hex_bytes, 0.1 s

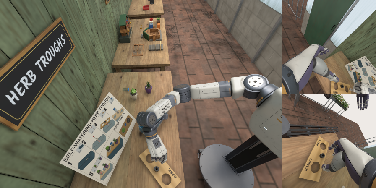R 24 733 207, -13 99 -10, 53 -2 -85, 41, tips 15 8 125, 15 85 125, 7 43 74, -10 40 66, -22 39 59. L 221 545 -92, -78 39 50, 49 -11 86, 96, tips 15 12 123, 21 -106 124, 4 -106 125, -13 -107 122, -28 -104 102. Camera 859, -6 76 65, 100 8 0

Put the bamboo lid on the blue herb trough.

7D986189B7F58137B491E800800800800800800800800800800800800800800800800800800800800800000800800800800800800800800800800800800800800800
